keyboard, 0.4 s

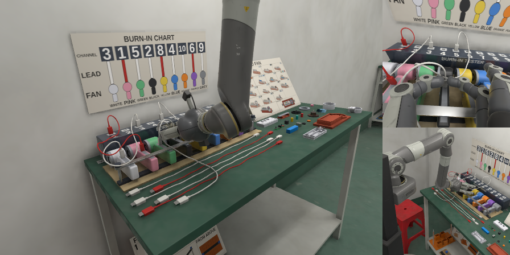R -73 250 711, -56 34 75, 79 -5 61, 4, tips 0 -17 159, 30 95 176, 0 11 161, -30 95 176. Base. Camera 341, -2 33 94, 100 7 0

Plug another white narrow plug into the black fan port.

> a1 k1 l1 x4 thumb 0 6 -4 middle 0 -8 -6
